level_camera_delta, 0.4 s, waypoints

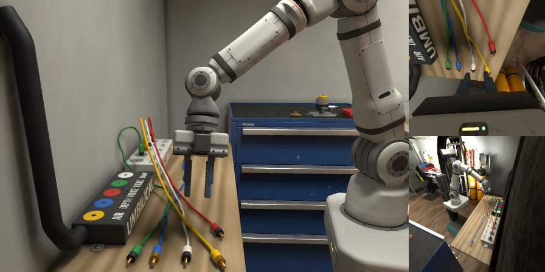R -15 270 595, -6 92 -38, 99 10 10, 30. Camera 379, 0 25 97, 100 0 0

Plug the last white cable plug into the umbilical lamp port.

R480588442490512488500
